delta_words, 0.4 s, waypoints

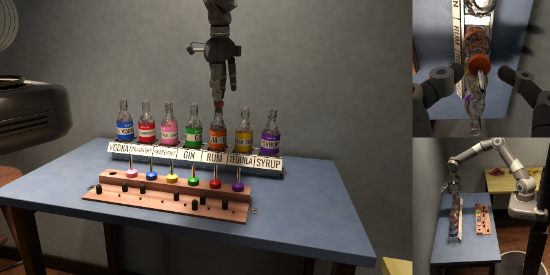R 44 158 919, 2 100 7, 23 -7 97, 44, tips 0 -35 175, 30 113 167, 0 32 178, -30 110 169. Camera 406, 0 31 95, 100 -1 0

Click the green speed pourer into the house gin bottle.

R left 2 up 41 near 6 tipaway 0 open 2t500499500i500512490m500501499r500514490
